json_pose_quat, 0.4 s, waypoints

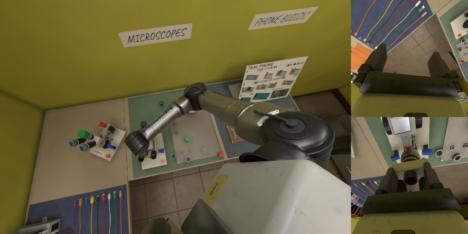R 373 -17 968, 3 -3 -100, -62 -79 0, 60. L 325 375 1142, 0 0 -100, 0 -100 0, 94. Base. Head -50 69. Camera 196 -43 1646, 23 -28 -93, -77 -64 0
{"right": {"position": [0.373, -0.017, 0.968], "rotation": [0.009, 0.945, -0.328, 0.019], "gripper": 0.060}, "left": {"position": [0.325, 0.375, 1.142], "rotation": [0.000, 1.000, 0.000, 0.000], "gripper": 0.094}, "base": [0.000, 0.000, 0.000], "head": [-0.873, 1.200]}

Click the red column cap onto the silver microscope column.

{"right": {"position": [0.364, -0.022, 1.036], "rotation": [0.004, 0.945, -0.328, 0.017]}, "head": [-0.871, 1.199]}
